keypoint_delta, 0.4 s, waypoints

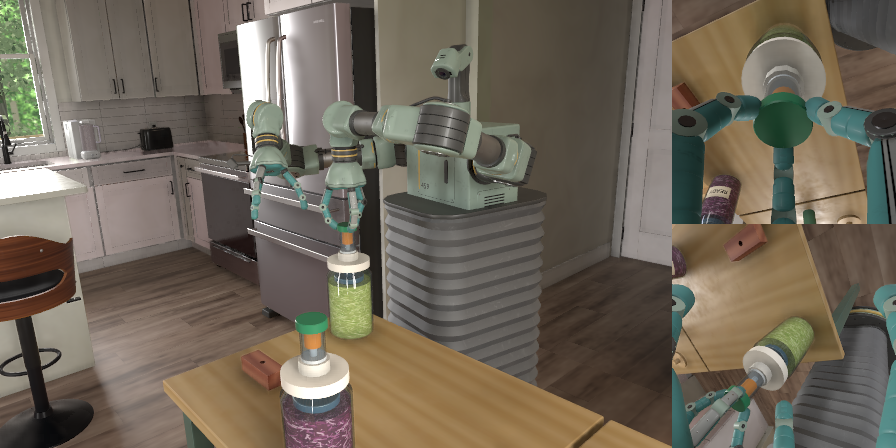R -173 287 1290, 6 89 -45, 32 41 85, 142, tips 0 -80 147, 69 40 147, -69 40 147. L 11 322 1216, -1 100 0, 68 1 74, 38, tips 0 26 145, 24 -14 146, -23 -14 146. Base. Camera 597, -1 26 97, 100 5 0

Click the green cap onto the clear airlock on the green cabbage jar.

R499501501501497499502499498t500500500i500500500m499500500 L500516499492499492511500512t500469483i463522474m538523472 B500500500
